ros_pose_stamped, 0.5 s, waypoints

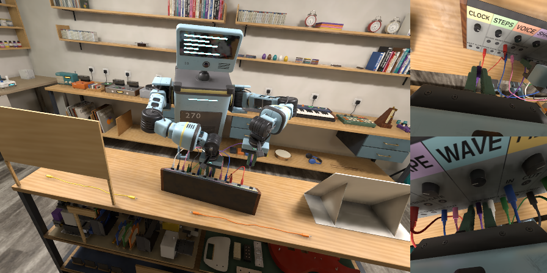R 441 37 85, -16 6 -99, -34 -94 0, 19. L 507 212 208, -16 6 -99, -34 -94 0, 11. Base. Camera 1209 -111 719, -87 12 -47, 9 99 8
right_pose: {position: {x: 0.4410, y: 0.0375, z: 0.0852}, orientation: {x: -0.981, y: 0.174, z: 0.083, w: 0.015}}
right_gripper: {position: 0.0191}
left_pose: {position: {x: 0.5070, y: 0.2122, z: 0.2079}, orientation: {x: -0.981, y: 0.174, z: 0.083, w: 0.014}}
left_gripper: {position: 0.0106}
base: {forward: 0.0000, left: 0.0000, turn_left: 0.000}

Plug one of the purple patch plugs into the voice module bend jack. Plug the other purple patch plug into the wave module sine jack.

right_pose: {position: {x: 0.4336, y: 0.0401, z: 0.1200}, orientation: {x: -0.981, y: 0.175, z: 0.078, w: 0.016}}
right_gripper: {position: 0.0186}
left_pose: {position: {x: 0.5059, y: 0.2125, z: 0.2084}, orientation: {x: -0.982, y: 0.174, z: 0.078, w: 0.014}}
left_gripper: {position: 0.0001}
base: {forward: -0.0003, left: -0.0001, turn_left: 0.000}
